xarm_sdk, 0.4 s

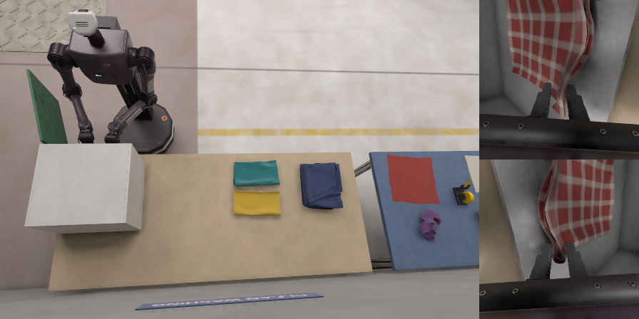R 591 -119 870, 70 5 -71, 71 1 71, 22. L 605 4 874, 71 -5 -70, -70 0 -71, 22. Base. Camera 1156 575 2686, -33 11 -94, 3 99 10
right.set_servo_cartesian([591.2, -119.5, 869.9, 135.1, -2.0, 92.4])
right.set_gripper_position(167)
left.set_servo_cartesian([604.7, 4.2, 873.7, -134.8, -2.2, -91.9])
left.set_gripper_position(173)
base.move(0.0, 0.0, 0.0)

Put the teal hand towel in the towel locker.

right.set_servo_cartesian([573.7, -120.7, 886.5, 135.0, -1.9, 92.4])
left.set_servo_cartesian([582.7, 5.8, 892.6, -134.8, -2.1, -91.9])
base.move(-0.1, 0.0, 0.0)
